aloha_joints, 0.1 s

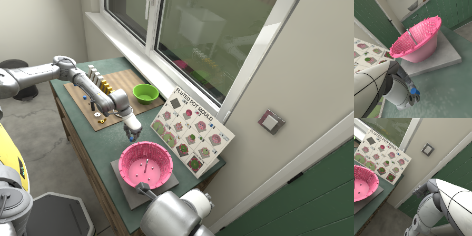R joints 60 125 -51 113 -69 56 -167, 450 -463 333, 0 0 -100, 100 0 0, 104, tips 9 -10 133, 25 112 135, 6 113 135, -11 113 131. L joints 62 47 -68 118 66 -53 12, 568 19 43, 0 0 -100, -32 95 -1, 2, tips 17 -38 134, 17 -64 135, 7 -48 70, -11 -45 62. Torso joints 652. Base. Camera 237 -513 867, 55 46 -70, 77 -60 22
[1.074, 0.821, -1.195, 2.056, 1.154, -0.920, 0.205, 0.02, 0.017, -0.038, 0.134, 0.017, -0.064, 0.135, 0.007, -0.048, 0.070, -0.011, -0.045, 0.062, 1.039, 2.175, -0.896, 1.978, -1.203, 0.972, -2.921, 1.00, 0.009, -0.010, 0.133, 0.025, 0.112, 0.135, 0.006, 0.113, 0.135, -0.011, 0.113, 0.131, 0.652, 0.000, 0.000, 0.000]

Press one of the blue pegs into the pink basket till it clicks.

[1.161, 0.849, -1.145, 2.091, 1.261, -0.976, 0.216, 0.00, 0.020, -0.072, 0.117, 0.024, -0.029, 0.117, 0.007, -0.048, 0.069, -0.011, -0.046, 0.061, 1.039, 2.176, -0.897, 1.978, -1.202, 0.972, -2.921, 1.00, 0.009, -0.010, 0.133, 0.025, 0.112, 0.135, 0.007, 0.113, 0.135, -0.011, 0.113, 0.131, 0.652, 0.000, 0.000, 0.000]
